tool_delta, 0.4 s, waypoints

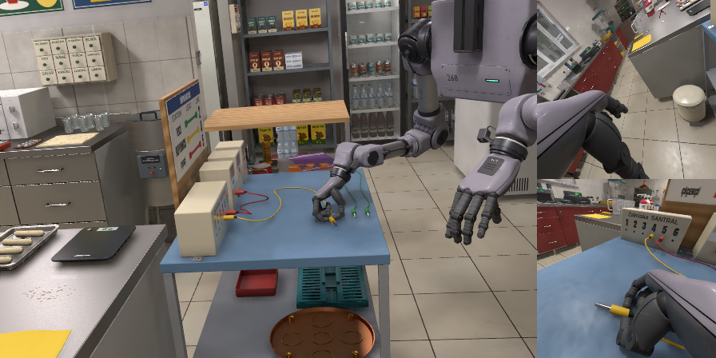R 135 598 1423, 11 88 -46, -99 6 -12, 3, tips 16 32 108, 22 58 110, 5 43 74, -11 40 66, -27 37 59. L 358 410 901, 0 100 0, 87 0 49, 96, tips 15 12 123, 26 -105 124, 5 -106 125, -16 -106 122, -40 -102 103. Base. Camera 596, -3 30 95, 100 9 0

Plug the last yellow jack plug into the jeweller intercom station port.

R502500497499500502497t500506498i499493496m500500495r500501495l500500497 L500500500 B500500500
